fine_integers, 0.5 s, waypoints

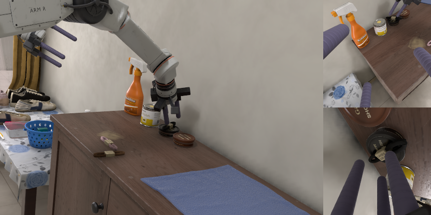R 872 39 872, 48 26 -84, -73 -41 -54, 40. L 578 333 1030, 79 -46 -41, -50 -86 0, 116. Camera 6 -1045 1304, 58 77 -28, 81 -56 15
87238,3860,87230,-22593,13242,-3940,4046,57804,33285,103037,23411,-6326,15133,11600

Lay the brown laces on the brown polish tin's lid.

83709,619,92121,-22598,13257,-3957,5158,60022,28721,101550,24151,-3141,14406,11100
